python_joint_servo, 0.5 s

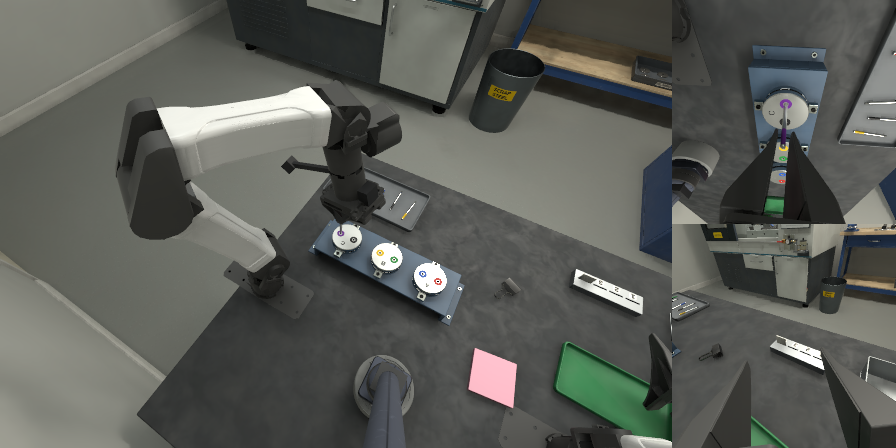R joints -65 3 143 61 18 54, 283 -368 128, 80 53 -27, 58 -80 14, 75. L joints 29 -21 121 75 76 -70, 221 211 117, -4 -25 -97, 99 -17 0, 14. Camera -99 36 633, 48 28 -83, 51 -86 0
right.servo_j([-1.131, 0.060, 2.493, 1.056, 0.308, 0.939])
right.gripper.move(0.075)
left.servo_j([0.502, -0.367, 2.116, 1.306, 1.330, -1.225])
left.gripper.move(0.014)

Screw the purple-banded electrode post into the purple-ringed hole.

left.servo_j([0.511, -0.419, 2.157, 1.154, 1.529, -0.156])
